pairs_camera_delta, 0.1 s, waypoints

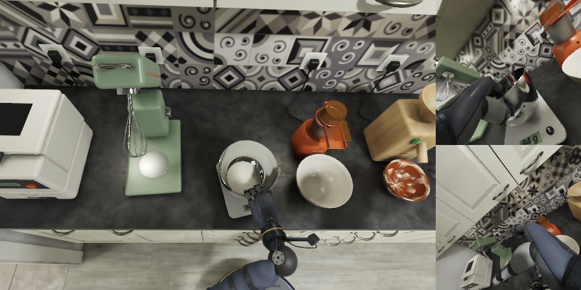R 299 71 310, -94 -17 30, 32 -77 56, 96, tips 15 -12 123, 21 106 124, 4 106 125, -13 107 122, -28 104 102. L 133 159 797, -15 -15 98, 15 97 17, 2, tips 16 -35 124, 20 -54 124, 4 -50 123, -13 -52 122, -28 -66 109. Camera 895, 4 -45 -89

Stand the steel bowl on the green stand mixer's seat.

R: position x=+0 y=+0 z=+0 | L: position x=+0 y=-2 z=-4 rotation rx=+0.5 ry=-0.5 rz=+0.3 grip=-2 thumb thumb_x=+2 thumb_y=-21 thumb_z=-8 index index_x=+0 index_y=+8 index_z=-3 middle middle_x=+0 middle_y=+0 middle_z=+0 ring ring_x=+1 ring_y=+4 ring_z=-2 little little_x=+0 little_y=+2 little_z=+0
